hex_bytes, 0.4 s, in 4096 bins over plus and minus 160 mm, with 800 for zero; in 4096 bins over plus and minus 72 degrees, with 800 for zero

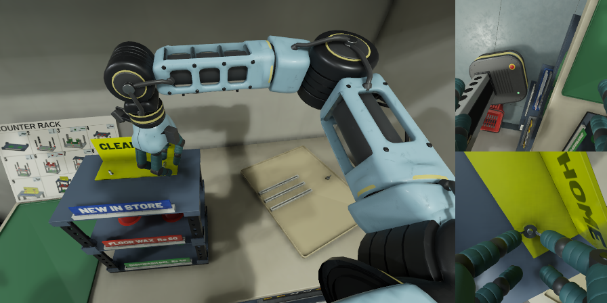R -141 353 325, -1 100 10, 40 -9 91, 15, tips 19 -16 131, 19 16 131, -19 16 131, -19 -16 131. L -487 455 -57, 8 100 4, -38 0 93, 112, tips 19 66 131, 19 -66 131, -19 -66 131, -19 66 131. Base. Head -32 44. Camera 1576, 0 70 72, 100 0 0

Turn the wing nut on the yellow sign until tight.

7F77F68CF7C880B743DD8800800800800800800800800800800800800800800800800800800000800800800800800800800800800800800800800800800800800
